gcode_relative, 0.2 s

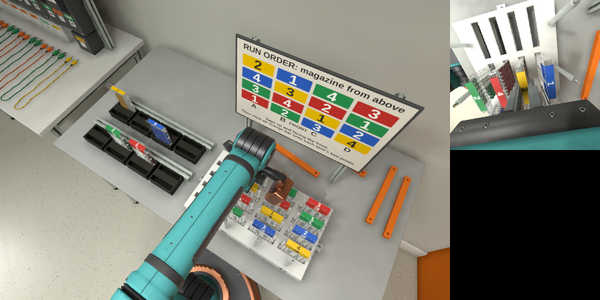R 427 26 127, 0 1 -100, 100 7 0, 13. Base. Camera 154 -116 905, 37 31 -88, 59 -81 -3

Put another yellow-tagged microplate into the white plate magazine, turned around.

G91 G1 X0.0 Y0.1 Z-0.5 A0.0 B0.0 C0.0 S33.4
